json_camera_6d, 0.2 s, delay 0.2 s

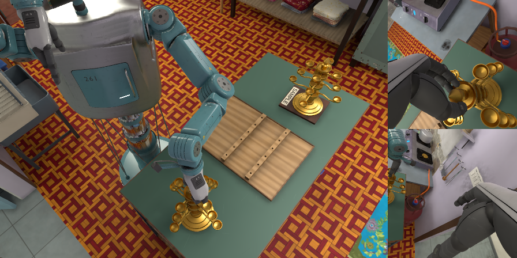R -345 -168 712, 6 54 84, 15 83 -54, 72, tips 15 -12 123, 15 105 124, 6 43 74. L -6 189 874, -14 25 96, -55 -83 14, 30, tips 15 -24 124, 24 -70 126, 6 -69 125. Base. Camera 1939, -7 -54 -84
{"right": {"position": [-0.345, -0.168, 0.712], "rotation": [0.986, -0.162, 0.029, 0.152, 0.825, -0.544], "gripper": 0.072, "thumb": [0.015, -0.012, 0.123], "index": [0.015, 0.105, 0.124], "middle": [0.006, 0.043, 0.074]}, "left": {"position": [-0.006, 0.189, 0.874], "rotation": [-0.824, 0.504, -0.258, -0.547, -0.826, 0.135], "gripper": 0.030, "thumb": [0.015, -0.024, 0.124], "index": [0.024, -0.070, 0.126], "middle": [0.006, -0.069, 0.125]}, "base": [0.000, 0.000, 0.000]}

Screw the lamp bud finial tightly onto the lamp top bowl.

{"right": {"position": [-0.345, -0.168, 0.712], "rotation": [0.986, -0.162, 0.029, 0.152, 0.825, -0.544], "gripper": 0.072, "thumb": [0.015, -0.012, 0.123], "index": [0.015, 0.106, 0.124], "middle": [0.006, 0.044, 0.074]}, "left": {"position": [-0.005, 0.188, 0.874], "rotation": [-0.156, 0.836, -0.526, -0.940, -0.290, -0.182], "gripper": 0.030, "thumb": [0.015, -0.024, 0.124], "index": [0.024, -0.070, 0.125], "middle": [0.006, -0.069, 0.125]}, "base": [0.000, 0.000, 0.000]}
